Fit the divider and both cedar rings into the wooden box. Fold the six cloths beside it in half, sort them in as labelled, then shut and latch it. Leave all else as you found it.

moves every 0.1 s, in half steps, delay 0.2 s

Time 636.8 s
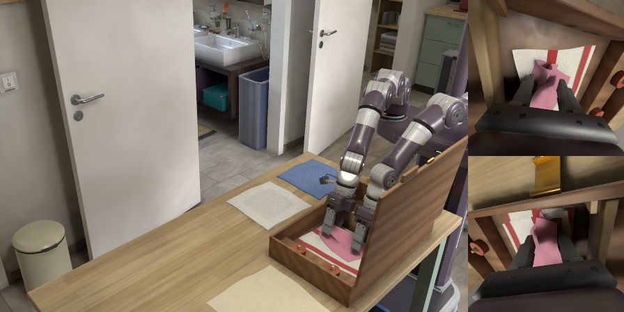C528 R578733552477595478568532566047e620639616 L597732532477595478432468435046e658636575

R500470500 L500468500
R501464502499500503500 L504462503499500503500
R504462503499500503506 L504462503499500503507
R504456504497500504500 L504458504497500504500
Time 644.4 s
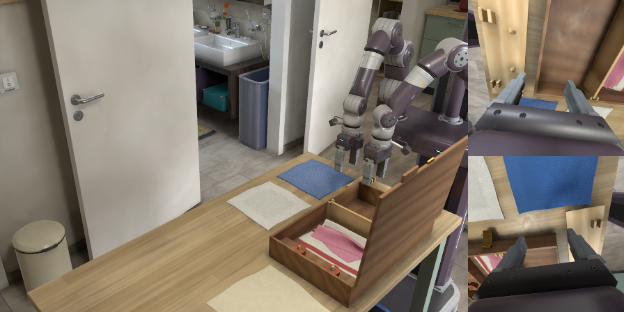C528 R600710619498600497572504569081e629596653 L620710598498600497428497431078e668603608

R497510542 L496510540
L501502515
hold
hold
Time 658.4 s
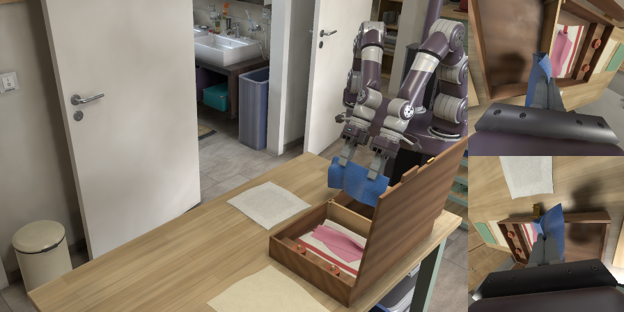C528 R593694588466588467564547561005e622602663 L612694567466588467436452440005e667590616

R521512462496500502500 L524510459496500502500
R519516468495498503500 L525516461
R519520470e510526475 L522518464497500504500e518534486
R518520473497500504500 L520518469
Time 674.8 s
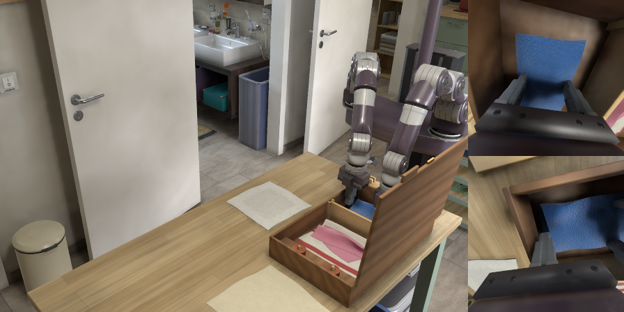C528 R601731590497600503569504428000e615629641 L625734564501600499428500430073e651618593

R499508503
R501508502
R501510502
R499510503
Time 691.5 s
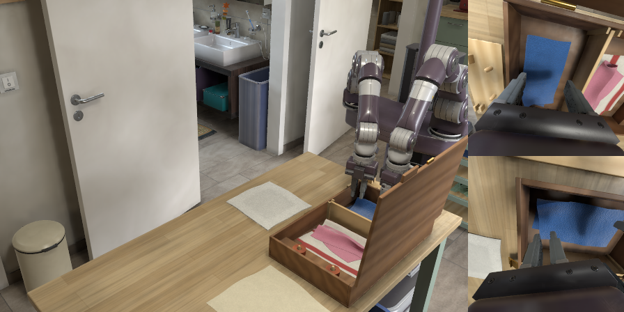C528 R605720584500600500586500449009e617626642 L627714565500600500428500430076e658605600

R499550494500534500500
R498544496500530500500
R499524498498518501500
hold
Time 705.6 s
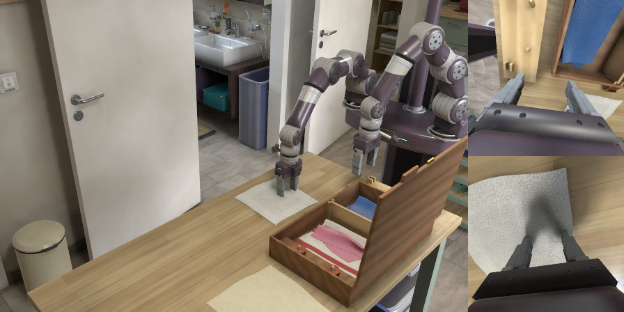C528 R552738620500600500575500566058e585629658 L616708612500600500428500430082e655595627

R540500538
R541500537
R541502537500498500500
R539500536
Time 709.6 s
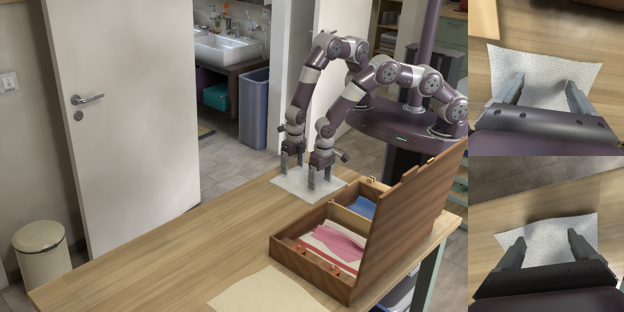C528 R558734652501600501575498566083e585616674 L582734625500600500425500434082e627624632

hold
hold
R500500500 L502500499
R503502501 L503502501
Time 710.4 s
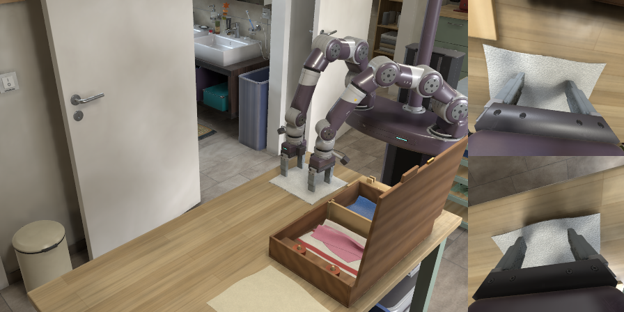C528 R559735652501600500575499566083e585616673 L582735625500600500425500434082e626625632

R502506499 L502506499
R503506501 L504506500
R503506501 L504506500
R503498501 L503498501
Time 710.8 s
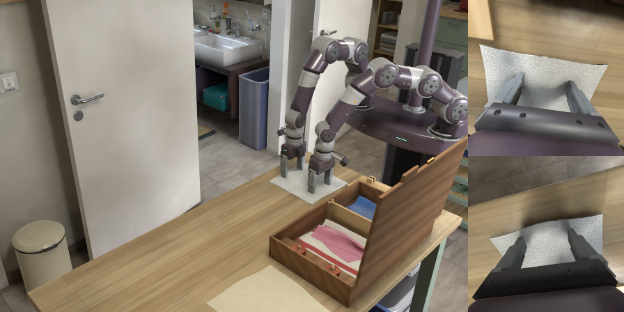C528 R559737652501600500575499566083e584618673 L582737625500600500425500434082e626626632

hold
hold
hold
hold
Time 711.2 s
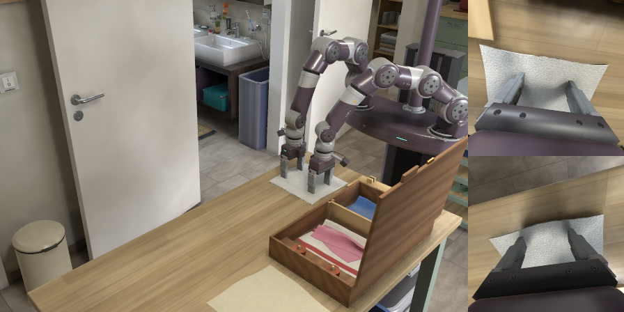C528 R559737652501600500575499566083e584618673 L582737625500600500425500434082e626626632

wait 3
R502502499 L503502501
hold
R503502501 L504502500
hold
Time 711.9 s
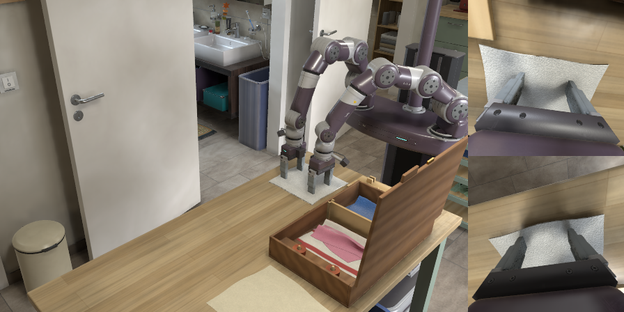C528 R559737652501600500575499566083e584618673 L582737625500600500425500434082e626626632

R503504501 L502504499
hold
R503502501
R503502501500500500500
R503504501500500500490 L503502501500500500491
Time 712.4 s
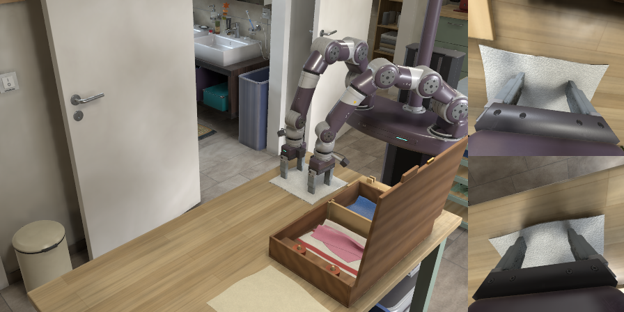C528 R559737652501600500575499566083e584618673 L582737625500600500425500434082e626626631

hold
L502504499
R503502501
R504502500500500500491 L502502499498500501491
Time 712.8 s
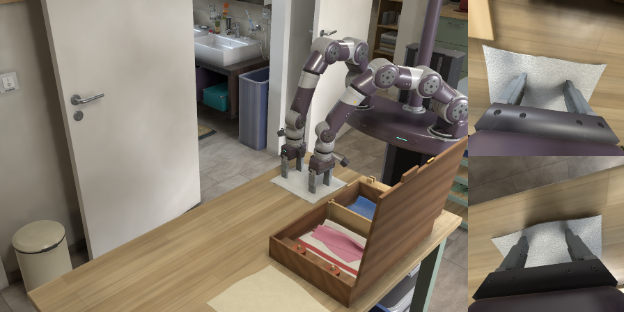C528 R559737652501600500575499566073e584618673 L582737625500600500425500434073e626626632

hold
R503504501500500500491 L503504501500500500490
hold
R503504501500500500497
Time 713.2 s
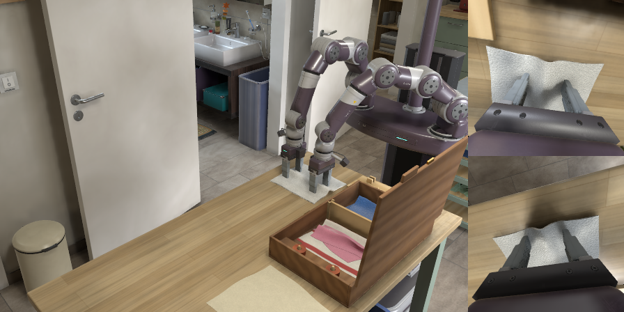C528 R559737652501600500575500566056e584618673 L582737625500600500425500434055e626626632

hold
R503502501500500500493 L502502499500500500491
hold
R503504501500500500497 L502504499
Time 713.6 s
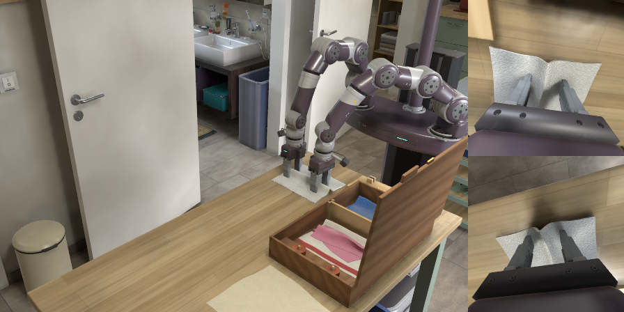C528 R559737652500600500575500566046e584618673 L582737625500600500425500434046e626626632

hold
R503504501500500500493 L502504499498500501490
hold
R503502501500500500490 L504504500500500500491
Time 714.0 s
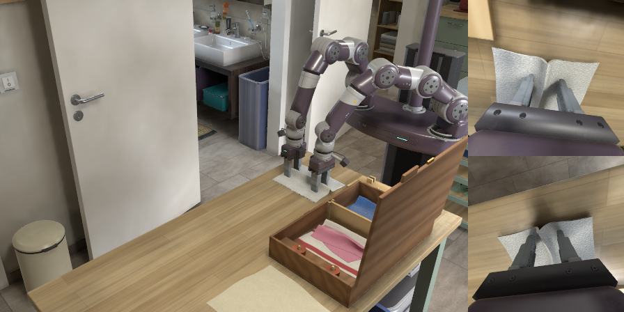C528 R559737652500600500575500566037e584618673 L582737625500600500425500434036e626626632

hold
R503504501500500500491 L503504501500500500490
hold
R503504501500500500490 L502504499500500500490
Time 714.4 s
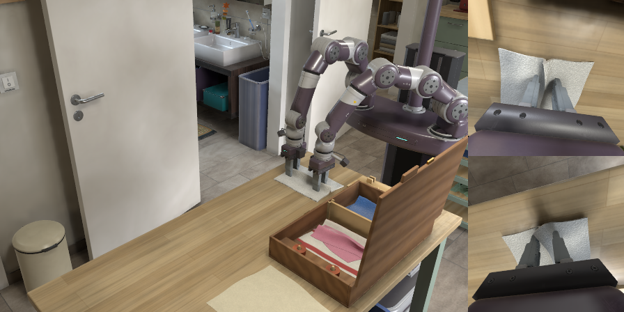C528 R559737652500600500575500566020e584618673 L582737625500600500425500434019e626626632

hold
R503504501500500500495 L502502499500500500495
R503504501500500500495 L502502499500500500495
L502504499
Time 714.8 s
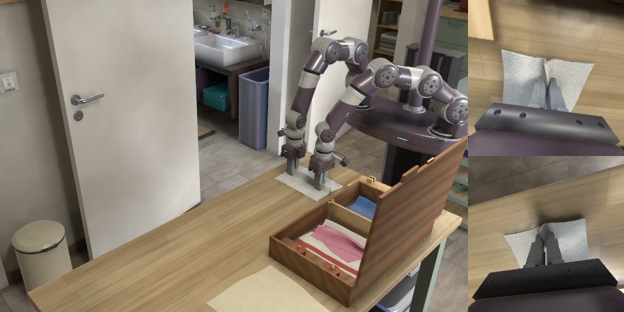C528 R559737652500600500575500566007e584618673 L582737625500600500425500434006e626626632

hold
R503502501
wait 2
R503496501 L502496499
R503488501 L502490499
R503484501 L502484499
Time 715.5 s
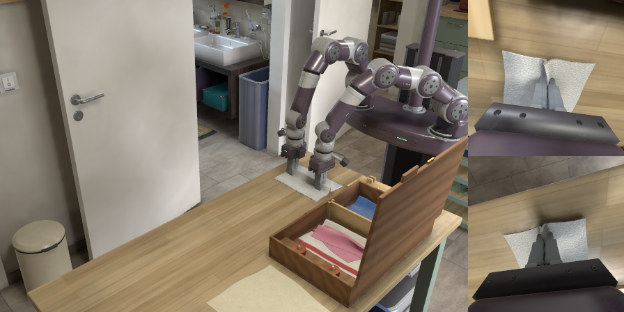C528 R559737652500600500575500566007e584618673 L582737625500600500425500434006e626626632

R503480501500502500500 L503480501
R504476498 L503476501
R504472498 L502472499501502502500
R503464496497500504500 L501464497497502504500
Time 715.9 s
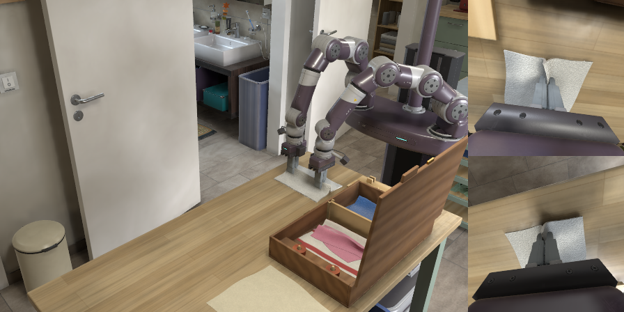C528 R559734652501600500576500565006e586615674 L582734625500600500425500434006e627623632

R500458496495500507500 L500458496493500508500
R501450493492500511500 L500450496491500509500
R501446493492500511500 L502446495492500511500
R502446490491500509500 L503444492492500511500
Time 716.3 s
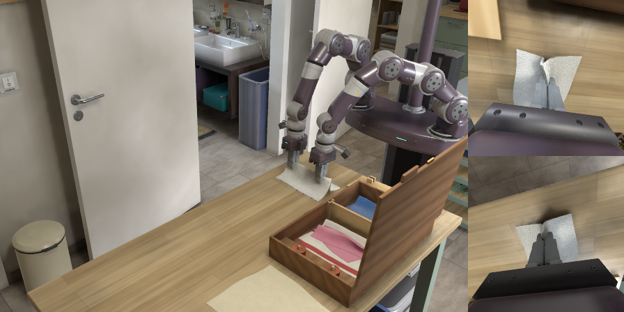C528 R558727652497600497576504565006e590608677 L581726625496600497425495435006e631616633

R503446485491500509500 L503444487491500509500
R505446479492500511500 L503446480491500509500
R507444474490498512500 L507446474490498512490
R511444468490498512500 L511444470488498513500
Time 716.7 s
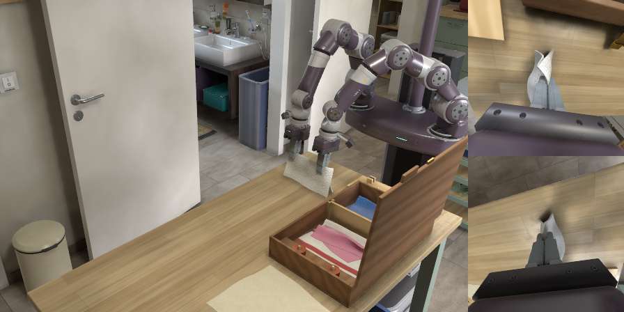C528 R558714648489599490575515565006e597601681 L581713622488599490425484435005e638608634

R511444465490498512500 L514444466488498513500
R514450461488498513500 L515448463488498511500
R515456459488498511500 L517456462489498510500
R519464457491498509500 L521464458491498509500
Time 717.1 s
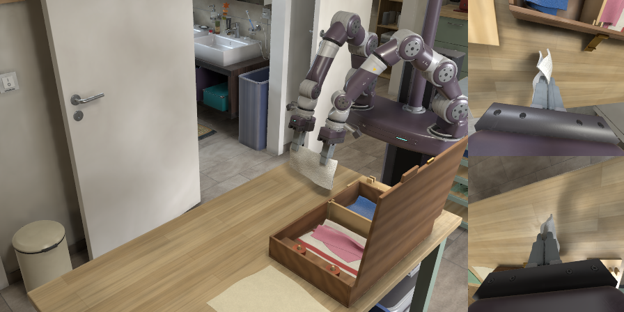C528 R560704642481597484572525564006e605595684 L583703616480597483428474436005e646600634

R525472456494500505500 L527474455495498507500
R529480452496500504500 L529482452496498504500
R530486449496498504500 L531486451494498505500
R530488449494498505500 L531486451494498505500
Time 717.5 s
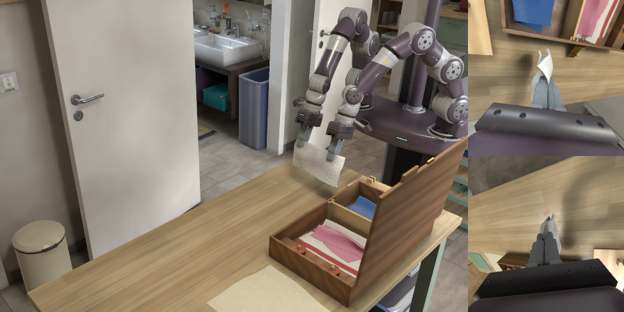C528 R564697633476595478571533563006e610593684 L588697607475594478430467437005e653595631

R531488451494498505500 L532486452494498505500
R531486451494498505500 L534486452
R531488455496498504490 L531488455496500504500
R520492472 L519492470
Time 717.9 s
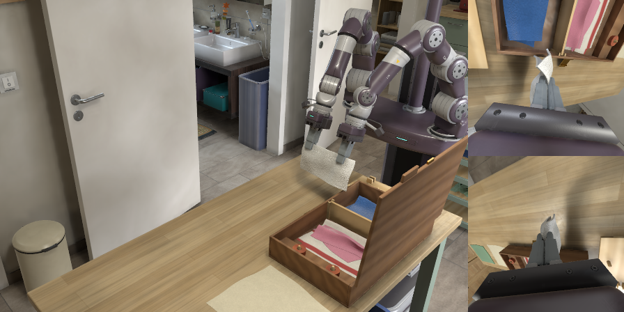C528 R570695622472593475568537563006e614594680 L594694596472592475432462437005e658593628

R509496491498500501500 L508496489
hold
L499498503498498501500
L501498502
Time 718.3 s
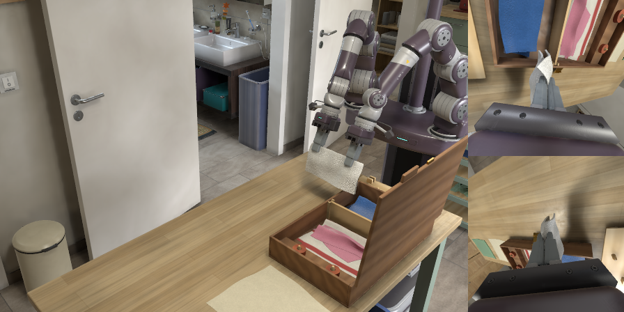C528 R573693617471592473568539562005e615595679 L597693591470592474433460438005e660592626

L503498501498500501500
hold
L501498502
hold
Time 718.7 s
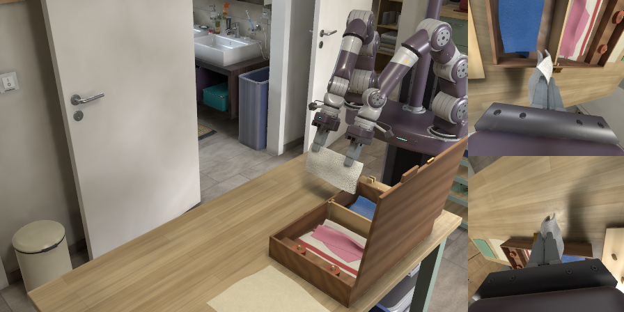C528 R573693617471592473568539562005e615595679 L597693591470591473433460438005e660592627

hold
hold
R512496480497500504500 L515494481497500504500
R524492459496498504500 L527492460496500504500
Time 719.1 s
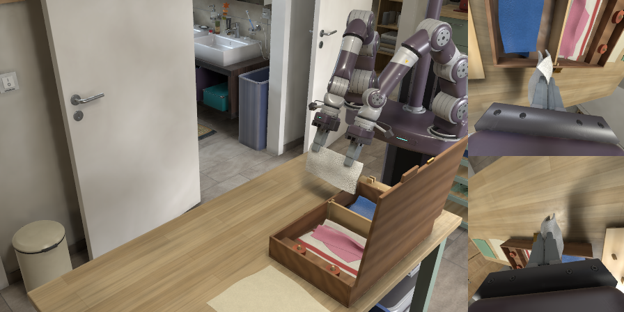C528 R573694617471592473568539562005e615595679 L597693591470591473433460438005e660592627

R533492450496498504500 L533492450496498504500
R535494449496498504500 L535494449
R533496450 L533496450496498502500
R532498452496498502500 L534498452495498503500
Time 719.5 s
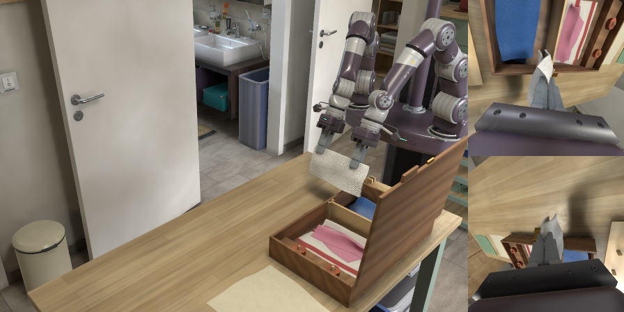C528 R578693609469591471566542562005e617597675 L602692583468590471434457438005e664591623

R530498453495498503500 L534496452
R532498452 L534496452496498504500
R532498452496500502500 L534498452
R532498452497500504500 L534498452496498502500
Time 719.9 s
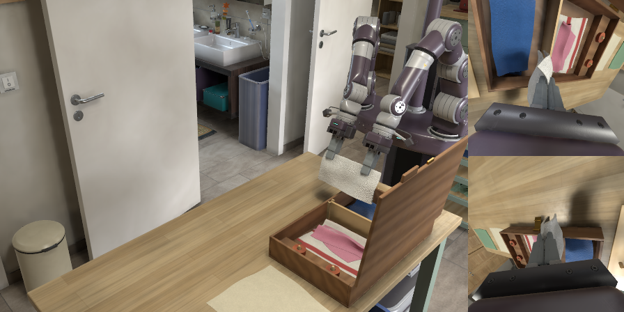C528 R584693598467589469565545562005e619600669 L609692573467589469435455439005e667590619

R528500454496498504500 L530500453496498502500
R527504460 L529504456495500503500
R522508464495498503500 L526508462495500503500
R520512469 L521512467
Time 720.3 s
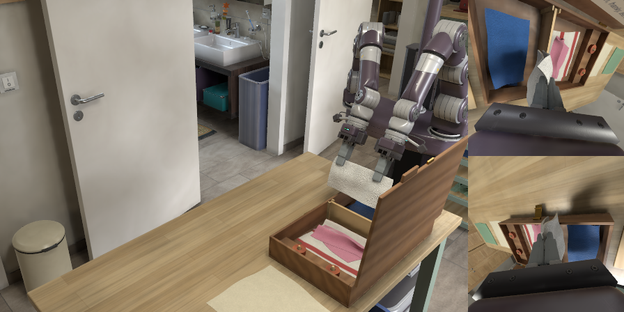C528 R591693588466588468564547561005e622603663 L615693563466588467437452439005e669591614

R516518474496500502500 L520516472497500504500
R513520478497500504500 L517520476
R511520481 L512520480496500502500
R507520483496500502500 L510520484496500502500
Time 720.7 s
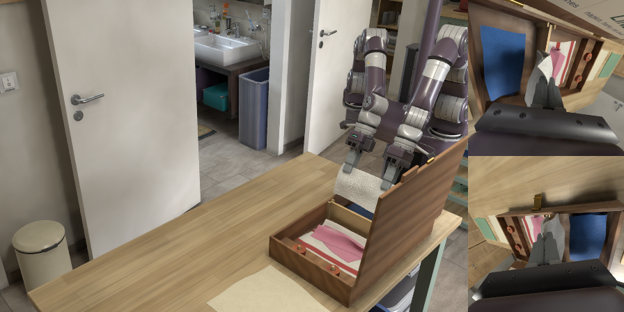C528 R595697580464587466563549560005e624608658 L619697555463586466438450440005e671596612

R504522487496500502500 L505520488
R503520492 L504520494
R501518497 L501518497
R498518501 L497518499
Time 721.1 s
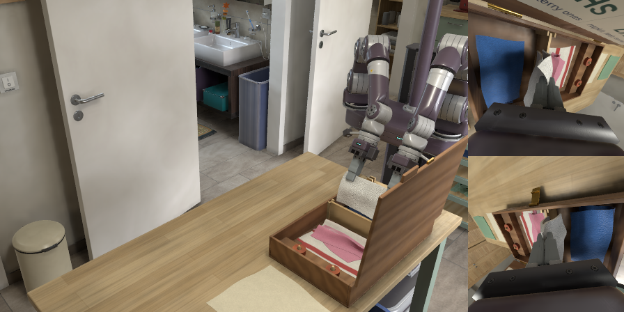C528 R596701577463586465562551560005e624612654 L621701552463586465438449440005e671601610

R496520502 L497518499
R496518502 L498516501
R498510501 L498508501
L499502503
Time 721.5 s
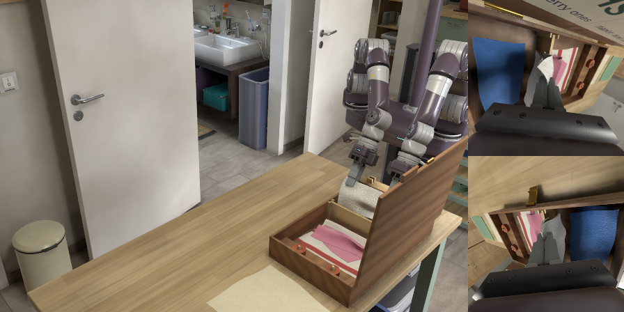C528 R596706576463586465562551560005e624615653 L620706551463586465438449440005e671605609

hold
hold
hold
hold
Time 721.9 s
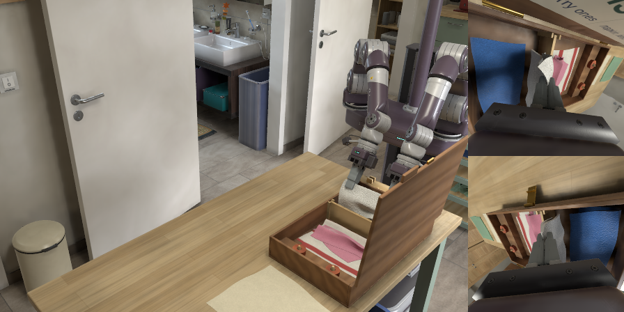C528 R596707576463586465562551560005e624615653 L620707551463586464439448440005e671606609

hold
R498496505 L498496505
hold
L499496503
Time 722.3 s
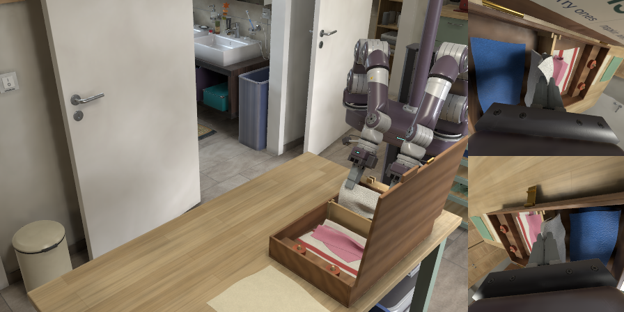C528 R596707576463586465562551560005e624615653 L620707551463586465439449440005e671606609

hold
hold
hold
hold
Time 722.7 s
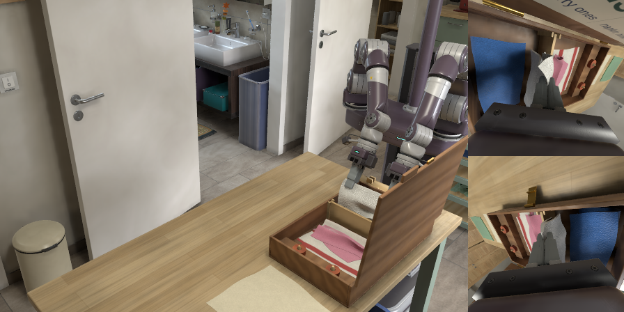C528 R595707577463586465562551560005e624615653 L620706552463586465438449440005e670605609

hold
hold
R498508501 L498506501498500501500
R496518497499500503500 L495516498496500502500
R495522498 L495522498
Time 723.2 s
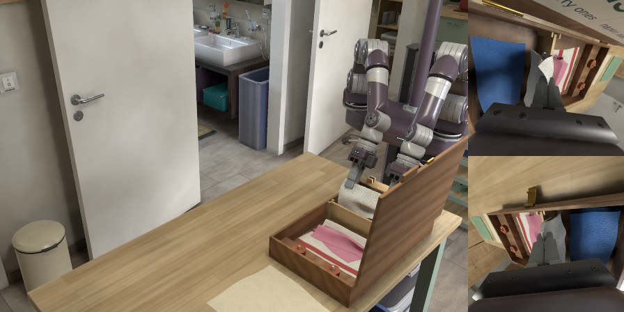C528 R595707577463586465562551560005e624615652 L620706551463586464439448440005e670606609

R497522499496500502500 L497520499
R502520504 L502520504499500503500
R504520507 L505520509
R508518512502498499500 L509518513501500497500
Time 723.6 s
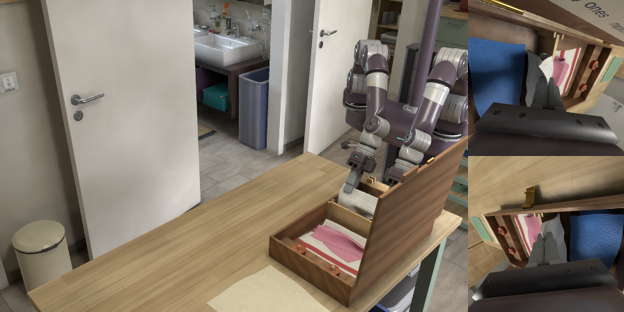C528 R595712576462585464562552559005e624619651 L619711551462585464439447441005e671612609

R512516514504498496500 L512516514504500494500
R515516517506500495500 L514516515505500493500
R516514519507500492500 L518514518506500495500
R519512520507500492500 L519512520506500495500
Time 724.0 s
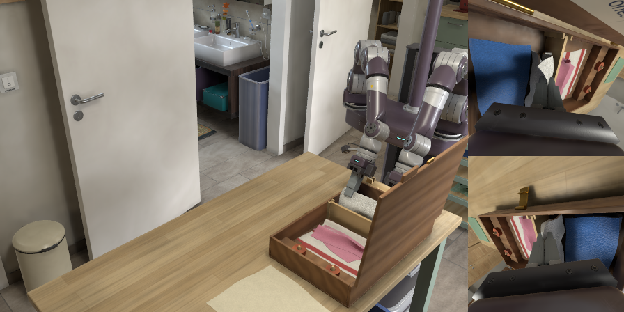C528 R597716578464587465562550560005e624620650 L621716553464586465438450440005e670613608

R517512520505500493500 L517512520507500492500
R516514519506500495500 L516514519507500492500
R514512518507500492500 L515514517507500492500
R514512515507500492500 L514514515507500492500
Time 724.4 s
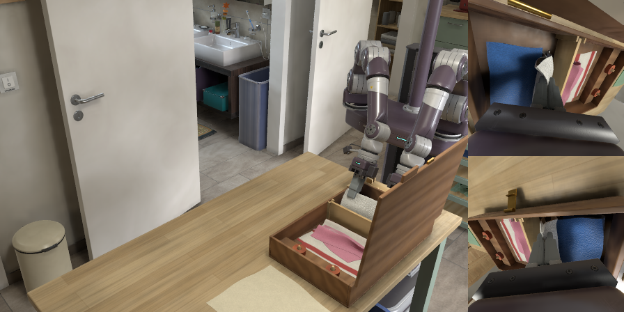C528 R600719581469590469565544562005e624620650 L625719556468590470435456438005e669611607

R515512517507500492500 L515514517505500493500
R515514517507500492500 L515514517506500495500
R515514517507500492500 L515514517508500494500
R514514518507500492500 L515516517507500492500
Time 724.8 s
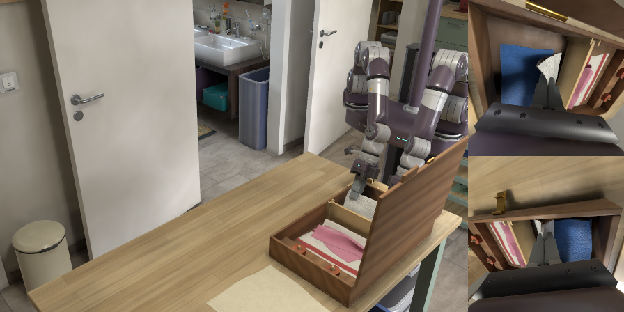C528 R603722584473593474567537564005e624620649 L628722559473592474433462436005e667610604

R513516516507500492500 L515516517507500492500
R513516516507500492500 L515516517507500492500
R514514515508500494500 L515516517507500492500
R514512515508500494500 L513514516507500492500
